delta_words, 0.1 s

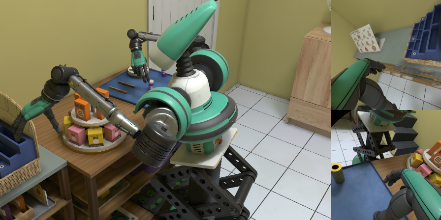R -83 853 1755, 26 96 6, 6 5 -100, 72, tips 15 3 125, 24 90 126, 7 90 126, -10 40 66, -21 39 59. L -381 664 960, 1 100 -1, 99 -1 16, 96, tips 15 12 123, 21 -106 124, 4 -106 125, -13 -107 122, -28 -104 102. Base. Camera 1753, 1 52 86, 100 -2 0

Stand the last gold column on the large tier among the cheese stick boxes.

R right 28 down 3 near 3 cw 8 tipleft 2 close 20t500510500i500489500m500488500r500500499l500500500 L right 1 tipaway 0 B500500500
